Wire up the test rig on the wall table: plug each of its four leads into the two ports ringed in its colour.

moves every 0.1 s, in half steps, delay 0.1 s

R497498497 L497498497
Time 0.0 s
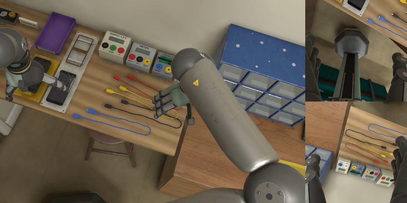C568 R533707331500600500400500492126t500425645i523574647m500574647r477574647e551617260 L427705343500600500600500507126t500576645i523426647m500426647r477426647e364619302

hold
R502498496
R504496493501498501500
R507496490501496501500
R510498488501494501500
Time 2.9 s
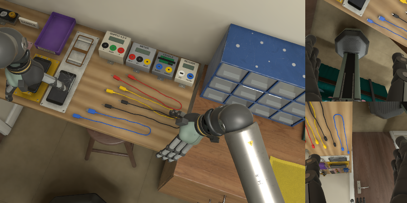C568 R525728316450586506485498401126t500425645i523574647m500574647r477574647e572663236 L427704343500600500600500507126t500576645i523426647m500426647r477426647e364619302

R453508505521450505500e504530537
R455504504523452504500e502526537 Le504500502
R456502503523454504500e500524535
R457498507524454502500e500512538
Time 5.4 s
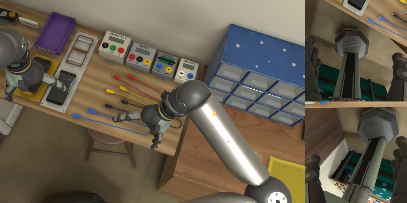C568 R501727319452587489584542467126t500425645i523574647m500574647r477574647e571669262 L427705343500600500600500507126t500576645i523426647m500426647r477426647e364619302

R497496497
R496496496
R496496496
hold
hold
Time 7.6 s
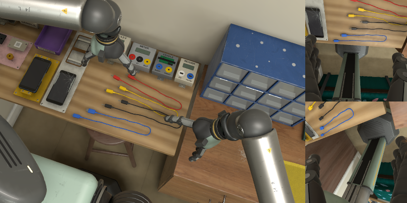C568 R536727313452587509564542436126t500425645i523574647m500574647r477574647e578669233 L479704365500600500594500467126t500576645i523426647m500426647r477426647e404619353

hold
hold
Li500496498r500496498
Li500487494r500487494
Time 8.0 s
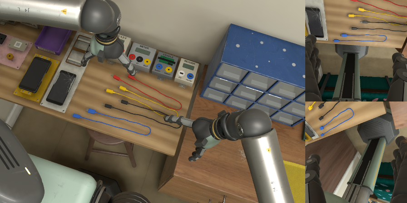C568 R537727314452587509564542436126t500425645i523574647m500574647r477574647e578669234 L479705365500600500594500467126t500576645i523426647m500426647r477426647e405619353

L494496497i500481490r500481490
Li500477486r500477486
Li500483488r500483488
Li500490492r500490492
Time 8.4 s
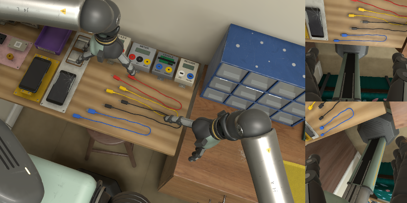C568 R536727314452587509564542436126t500425645i523574647m500574647r477574647e578669234 L479704365500600500594500467126t500576645i523407637m500426647r477407637e405619353

hold
hold
R495496513500496500500 L500508500500492500500t500498500m500502500e510500496
R495492530500492500500 L504516504499482501500t500495500m500505500e519500494
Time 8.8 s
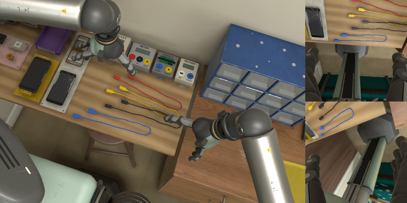C568 R537727314452587509564542436126t500425645i523574647m500574647r477574647e578669234 L479704365500600500594500467126t500576645i523398630m500426647r477398630e405619353

R495490554500488500500 L509528513497470503500t500492500m500508500e527514502
R495490573500482500500 L514540517497460503500t500490500m500509500
R491488593500478500500e493436613 L518552519497452503500t500490500m500510500
R491484604501476499500e479424627 L518556522496446504500t500491500m500510500
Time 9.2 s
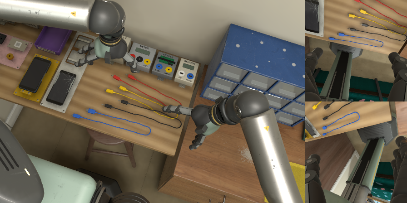C568 R536725324451587504570542442126t500425645i523574647m500574647r477574647e580663248 L481711367499600498599501488115t500568645i523398629m500435647r477398629e409622354

R492480609503474497500e463422633 L519558523496442504500t500493500m500511500
R491484604501474499500e450436634 L520558522496440504500t500494500m500511500
R493484592501478499500 L521558519496442504500t500494499m500510499e542552507
R493488578501482499500 L521556519497442506500t500493499m500504500e545544499
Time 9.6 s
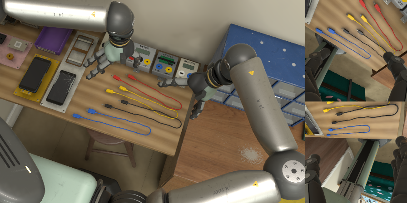C568 R535722348452587494580542457126t500425645i523574647m500574647r477574647e572647276 L486724373497600493595505530093t500558646i523398629m500448647r477398629e417633358

R494490555501486499500 L522556521498442507500t500493499m500504500
R496494534500490500500 L522558521498442507500t500496500m500502500
R495496515 L522558521498442510500t500495501i500502502m500516499r500502502
Re491494511 L519556520498444510500t500501500i500500499m500501500r500500499
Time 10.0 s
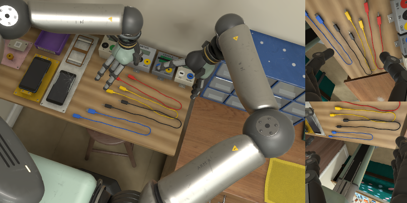C568 R534721361453587489584542466126t500425645i523574647m500574647r477574647e563642293 L492736378496599489572511568080t500552645i523398629m500454647r477398629e427645358

L519550518498450507500t500499500i500500499r500500499
L514542515500458506500t500498499i500499499m500498500r500499499e543552479
R497498497 L508532512498468504500t500486499i500501502m500518497r500501502e536538477
L504518507500478503500t500497500i500499500m500498500r500499500
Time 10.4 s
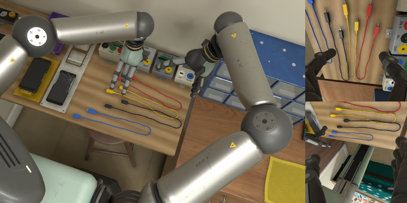C568 R534721362453587489584542466126t500425645i523574647m500574647r477574647e562641293 L496748382494599485541516590076t500550645i523398629m500457647r477398629e437657354

L501508501
R496498498
L494498497500500500500
hold
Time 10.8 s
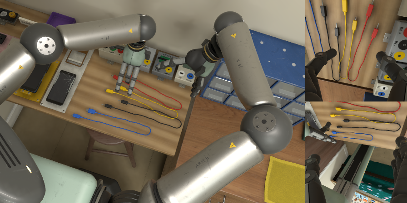C568 R534720362453587489584542466126t500425645i523574647m500574647r477574647e562641293 L498751383494599484532517593072t500546645i523397629m500456647r477397629e440660352

hold
hold
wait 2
L492498494
R496500496 L490496493
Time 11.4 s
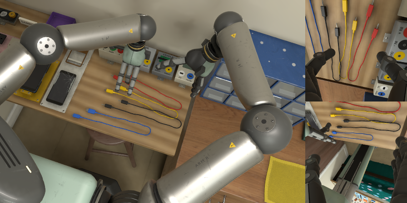C568 R534721362453587489584542466126t500425645i523574647m500574647r477574647e562641294 L497751383494598484532517593074t500547645i523397629m500455647r477397629e440660352

hold
R497498497
hold
hold
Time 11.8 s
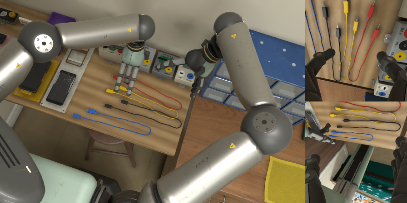C568 R534721361453587489584542466126t500425645i523574647m500574647r477574647e562641293 L497750383494599484532517593074t500547645i523397629m500455647r477397629e439660353

Ri500504499r500504499
Ri500512494r500512494
Ri500518490r500518490
Ri500517490r500517490
Ri500513491r500513491
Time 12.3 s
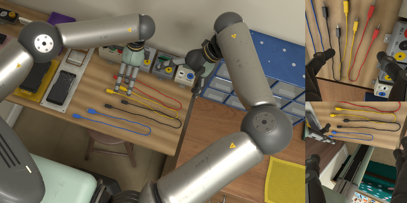C568 R534721361453587489584542466126t500425645i523584642m500574647r477584642e562641293 L497750383494598484532517593074t500547645i523397629m500455647r477397629e439660353

Ri500511492r500511492
Ri500508493r500508493
Ri500506496r500506496
Rt500501500m500499500 L496500498
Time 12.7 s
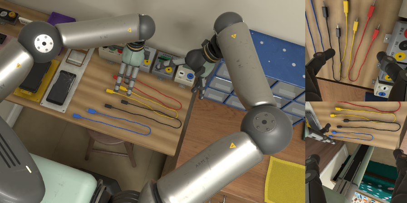C568 R534721361453587489584542466126t500424645i523599632m500574647r477599632e562641293 L497750383494598484532517593074t500547645i523397629m500455647r477397629e439660353

R493506510t500505500m500496500 L496508498
R489514524t500508500m500492500 L494518500
R483526540t500510500m500491500 L494528503
R478534556t500510500m500490500 L494534505
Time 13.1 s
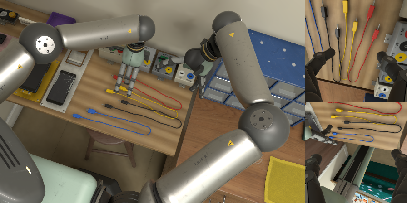C568 R533722364452587489584542466122t500429645i523602629m500569647r477602629e561642296 L497752383494598484532517593074t500547645i523397629m500455647r477397629e439661353

R478532550t500509500m500490500 L494532505500502500500
R483524538501502499500t500507499m500489499 L496524504
R489512518t500506499m500489499 L496512498
Rt500506500m500489500 L496502496501500499500
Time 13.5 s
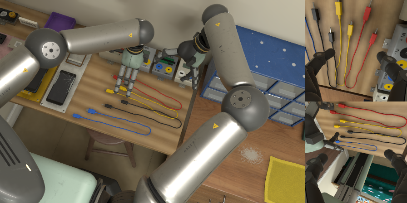C568 R530729375453587489584541466098t500440645i523602629m500556647r477602629e554646307 L496759385494598483532518593074t500547645i523397629m500455647r477397629e441666352

Rt500507500m500490500
R497498497t500508500m500489500 L494498497
Rt500509500m500489500
Rt500509500m500488500
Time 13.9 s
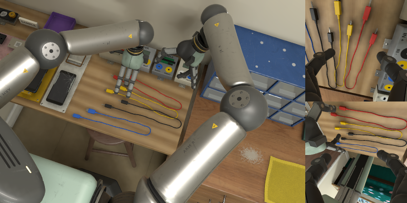C568 R530730375453588490584541466079t500447645i523602629m500543646r477602629e554647307 L497760385494599484533517593074t500547645i523397629m500455647r477397629e441667352

Rt500509500m500488500
Rt500509500m500495500
Rt500509500m500495500
Rt500509500
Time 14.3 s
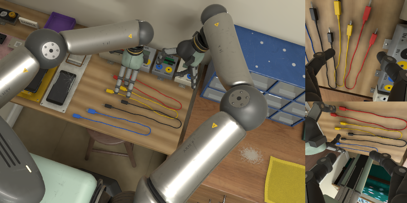C568 R530730375453588489584541466056t500456645i523602629m500531647r477602629e554647307 L497760385494599484532517593074t500547645i523397629m500455647r477397629e441667352

Rt500510500
Rt500502499m500496499
Rt500511497i500497503m500482495r500497503
Rt500502499i500500499m500501500r500500499
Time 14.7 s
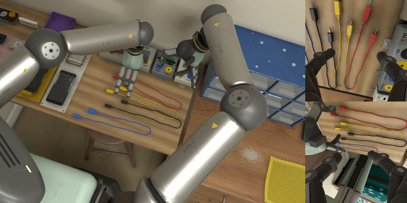C568 R530730375453588489584541466044t500465645i523602629m500527646r477602629e554647307 L497760385494599484532517593074t500547645i523397629m500455647r477397629e441667352

Rm500502501 L494508497
Rt500501501m500509502 L494522497
Ri500502498r500502498 L496538496
Ri500502498r500502498 L496550496
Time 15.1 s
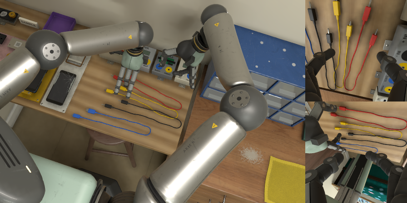C568 R530730375453588489584541466039t500469644i523599632m500525646r477599632e554647307 L496762385494599484533517593074t500547645i523397629m500455647r477397629e441668352

L494550497
L497540497
Ri500502498r500502498 L496530496
L494522497
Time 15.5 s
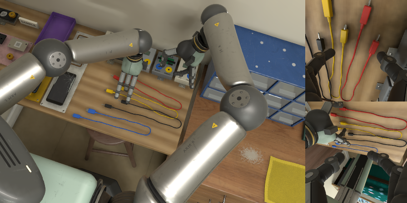C568 R530730375453588489584541466039t500470645i523598634m500527646r477598634e554647307 L497773385494598484532517593074t500547645i523397629m500455647r477397629e443676351

L494512497
hold
Lt500502500
hold
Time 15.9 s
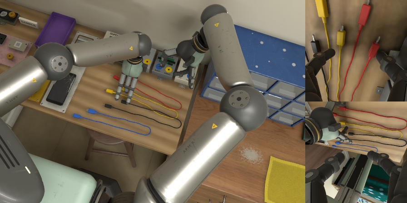C568 R530730375453588490584541466039t500470645i523596635m500527646r477596635e554647307 L497775385494599485532516593073t500546645i523397629m500455647r477397629e443678350

Lt500503500
Ri500504497r500504497
L493502493t500499497m500503498
L491500487t500495492m500506493
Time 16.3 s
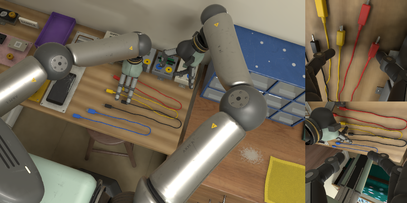C568 R530730375453588489584541466039t500470645i523597634m500527646r477597634e554647307 L497775385494599485532516593073t500545645i523397629m500455646r477397629e443678350

Ri500504496r500504496 L488498481t500491488m500509489
Ri500504496r500504496 L488496481t500489487m500509487
L489494480t500490490m500509490
Ri500503498r500503498 L489496480t500493494m500510495
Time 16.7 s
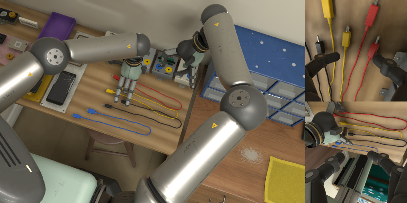C568 R530730375453588489584541466039t500470645i523599632m500527646r477599632e554647307 L496776382494599484532517593051t500535633i523397629m500467634r477397629e441676353

L491494484t500496498m500510498
Ri500504497r500504497 L493482496t500505508m500505500
Ri500502498r500502498 L493472507501500499500t500512512m500505500
L475470520506500497500t500504506i500501500m500505498r500501500
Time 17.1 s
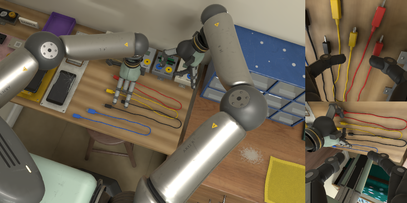C568 R530730375453588489584541466039t500470645i523602629m500527646r477602629e554647307 L495773381494599484533517593039t500532632i523397629m500476631r477397629e438674355

Ri500501499r500501499 L455476531513500496500t500500497m500501500
L442488535517500495500t500494492m500502500
Ri500503497r500503497 L442498532517500492500t500492494i500497497r500497497
L454500524513500493500t500490496i500496496r500496496
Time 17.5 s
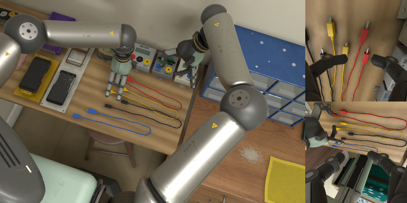C568 R530730375453588489584541466039t500470645i523601631m500527646r477601631e554647307 L486770388497600494533506594036t500533631i523402633m500479630r477402633e427667363

L471498513509500497500t500491498
L487498504t500495499
Lt500496499
Lt500500499m500502499
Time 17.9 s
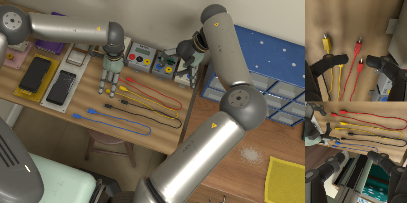C568 R530730375453588489584541466039t500470645i523600631m500527646r477600631e554647307 L481770391500600500533500594027t500525629i523402633m500480630r477402633e418665368

Lt500493497i500498498m500513494r500498498
Lt500499500i500496496m500499500r500496496
Lt500499501i500496496m500496502r500496496
L499498501i500496497r500496497
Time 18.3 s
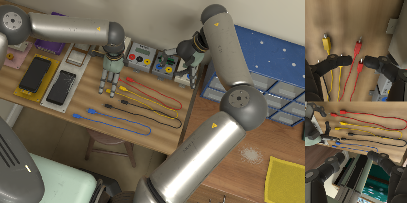C568 R530730375453588489584541466039t500470645i523600631m500527646r477600631e554647307 L481770391500600500533500594019t500521628i523403634m500485628r477403634e418665368

hold
hold
R481498504 L497508497501508499500i500496496r500496496
R463498510 L494518497501516499500
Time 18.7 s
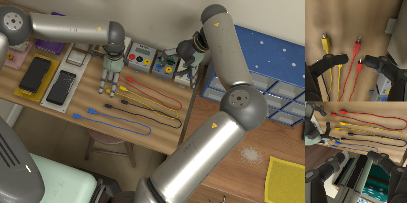C568 R529730376453588490584541466039t500470645i523600631m500528646r477600631e554647307 L481770391500600500534500594024t500522629i523400632m500480631r477400632e418665367

R443498518500500500500 L492528497500524500500i500496497r500496497
R433496522 L493532498500526500500i500497498r500497498
R440498518 L494534497500518500500i500497497r500497497
R457498510 L496530498
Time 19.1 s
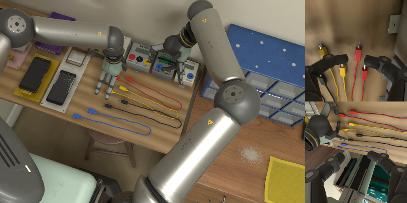C568 R518730380453588489584541466039t500470645i523600631m500528646r477600631e551648310 L480777391500600500549500587024t500522629i523398630m500480631r477398630e419667367

R477498505 L499524499i500498498r500498498
L497520497500500500500
L497512497
hold
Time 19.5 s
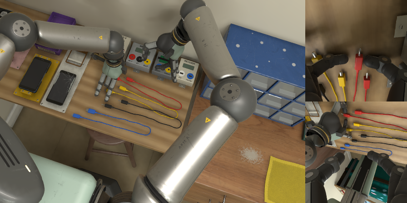C568 R514730381453588490584541466039t500470645i523600631m500528646r477600631e550648312 L480782391499600500550500586024t500522629i523399631m500480630r477399631e420671367

R497498497
hold
Lt500499501i500499499m500501501r500499499
L497504497t500496501m500505501
L497506497
Lt500496500i500498498m500505500r500498498
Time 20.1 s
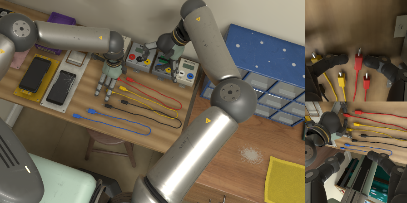C568 R514730381453587490584542466039t500470645i523600631m500528646r477600631e550648312 L480782391500600500550500586022t500521629i523399631m500481630r477399631e420671367

Lt500497500m500505500
Lm500505500
L497502497t500497501
L496496496t500497501m500504501
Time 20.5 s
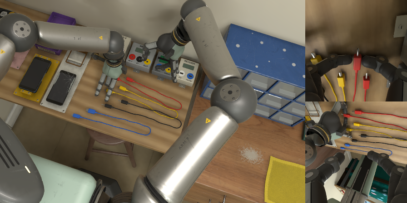C568 R514730381453587490584542466039t500470645i523600631m500528646r477600631e550648312 L480782391500600500550500586013t500517628i523399631m500487630r477399631e420671367

L496488496t500496501m500504501
L497480497t500499499i500498498m500503498r500498498
L497470500t500495496i500501500m500511493r500501500
L496456498t500491493i500503503m500517487r500504503e497470500
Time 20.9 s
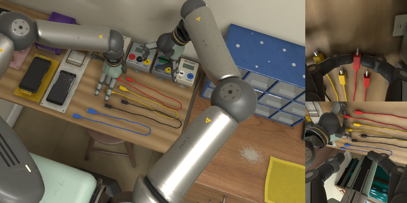C568 R514730381453587490584542466039t500470645i523600631m500528646r477600631e550648312 L480780391500600500550500586009t500516629i523400632m500489631r477400631e420670367

L496442498499500496500t500490493i500505504m500517488r500506505e484460504
L496434496491498478500t500488493i500505504m500518488r500505504e438466522
L495434491481494463500t500488494i500505504r500503502e391480536
L492442494478492453500i500505503r500503502e367502537
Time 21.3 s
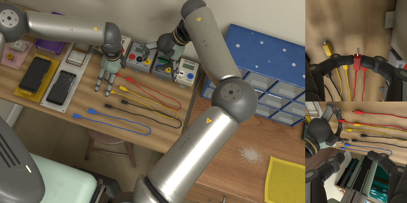C568 R514730381453587490584542466039t500470645i523600631m500528646r477600631e550648312 L481769390506600497550499587007t500515628i523406636m500490630r477407638e412662369

L492452491475492447500e362522528
L493456490474492445500i500503502m500519488r500503502
R496498498 L495458489474494445500i500506503
R483498502 L496458490475494444500
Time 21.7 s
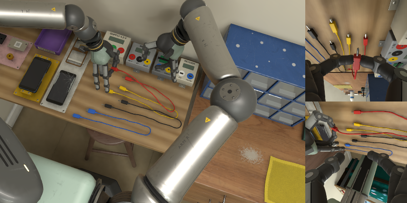C568 R513730381453588490584541466039t500470645i523600631m500528646r477600631e550648312 L480757389542589482544497590006t500514628i523411640m500490630r477411640e383664375

R463498510 L498460489475492444500
R436500519 L496460490474492445500i500505502
R416500527 L496462490474492445500i500505502
R407498529 L496466490478494450500
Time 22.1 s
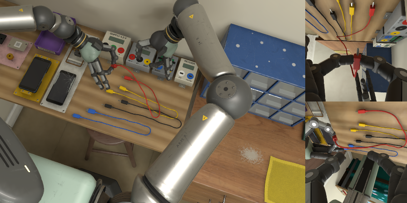C568 R506729384453587490584542466039t500470645i523600631m500528646r477600631e547649315 L480748387574561471538498592006t500514628i523418643m500490630r477412641e361678373

R411498528 L497470491482494457500
R433498519 L499478493485496470500
R459498511 L500486494491498481500
R480498505 L503492494496498490500
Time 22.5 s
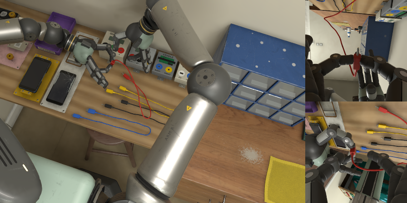C568 R488730390453588489585541466039t500470645i523600631m500528646r477600631e538650322 L480741385589531468534500594006t500514628i523421644m500490630r477413641e351691368

hold
hold
hold
hold
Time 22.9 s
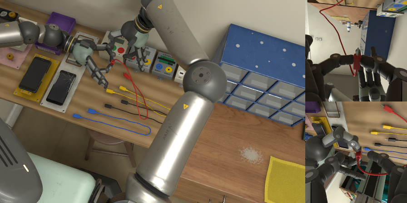C568 R485730391453588490584541466039t500470645i523600631m500528646r477600631e536651323 L480740385591526468533500594006t500514628i523421644m500490630r477413641e350693368

hold
R502498496 L503498497
R504498496 L504498496
hold
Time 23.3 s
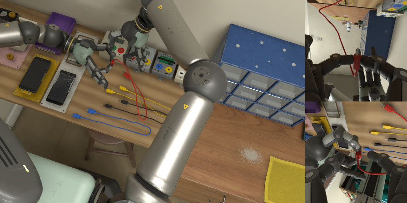C568 R485730391453588490584541466039t500470645i523600631m500528646r477600631e536651323 L480740385591526468533500594006t500514628i523421644m500490630r477413641e350693368

hold
hold
hold
hold
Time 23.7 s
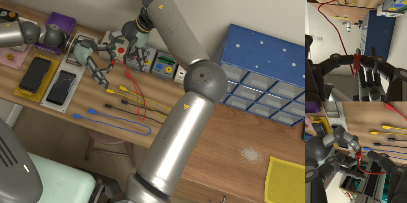C568 R486729391453588490584541466039t500470645i523600631m500528646r477600631e536651323 L480740385591526468533500594006t500514628i523421644m500490630r477413641e351693368

hold
hold
hold
R499500496i500502498r500502498
R496508487501500507500t500503500m500497500
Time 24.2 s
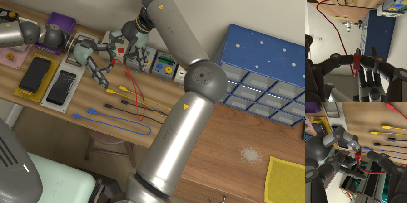C568 R486729391453588490584541466039t500470645i523600631m500528646r477600631e536651323 L480740385591526468533500594006t500514628i523421644m500490630r477413641e351693368

R495518480502500511500t500505500m500496500
R494524476502502511500
R487522477t500504500m500496500
R487518480501500504500t500504500m500496500
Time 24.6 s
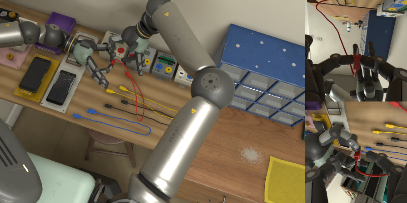C568 R484733388447585491581547466033t500474645i523600632m500524646r477599632e542655320 L480740385591526468533500594006t500514628i523421644m500490630r477413641e351693368

R488510487t500504500m500496500
R495508491500500500500t500504500m500496500
R497502494t500504500m500496500
R497500494t500504500m500496500
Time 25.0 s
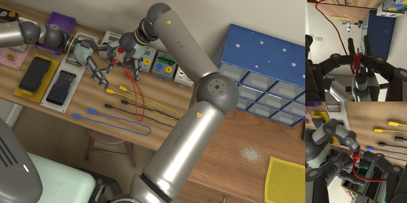C568 R482736386446584491581548466024t500478645i523599632m500520646r477599632e545658319 L480740385591526468533500594006t500514628i523421644m500490630r477413641e351693368

Rt500504500m500496500
R499500496t500504500m500496500
Rt500504500m500496500
Rt500504500m500496500
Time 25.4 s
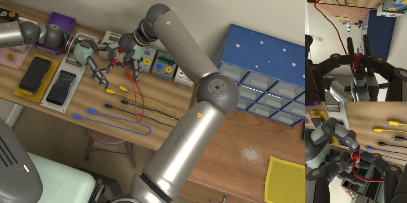C568 R481736385446584491581548466015t500482645i523599632m500515646r477599632e545658319 L480740385591526468533500594006t500514628i523421644m500490630r477413641e351693368

Rt500499500m500496500
Rm500496500
Rt500506498m500493497
Rt500518492i500500499m500477488r500500499
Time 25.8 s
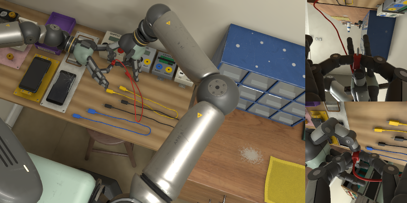C568 R481736385446584491581548466011t500483645i523599632m500512647r477599632e545658319 L481740385591526468533500594006t500514628i523421644m500490630r477413641e351693368

Rt500528485i500497502m500465476r500497502
Rt500529483i500495504m500461472r500495504
Rt500528484i500495503r500495503
R500498497t500527485i500497502r500497502 Lt500494497m500511494
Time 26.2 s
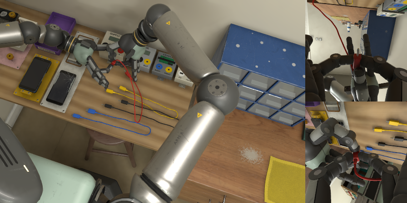C568 R481737385446584491581548466006t500487643i523594637m500510645r477594637e545658319 L481740385591526468533500594006t500514628i523421644m500490630r477413641e351693368

Ri500498501r500498501 Lt500499500m500501500
L499498499t500501500m500499500
hold
Lt500501499m500500499
